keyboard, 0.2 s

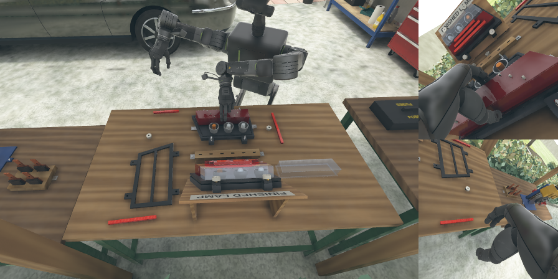R -238 575 931, 1 100 1, -58 1 -82, 55, tips 15 12 124, 23 81 125, 6 81 125, -10 41 66, -21 39 60. L 65 722 752, 3 97 -23, -1 23 97, 63, tips 16 -8 125, 23 -85 125, 7 -85 125, -10 -41 61, -22 -40 55. Base. Camera 783, 0 77 63, 100 1 0

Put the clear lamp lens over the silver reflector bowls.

R> x1 L> r1 thumb -1 2 0 index 0 -2 0 middle 0 -2 0 ring 0 0 1 little 0 1 2
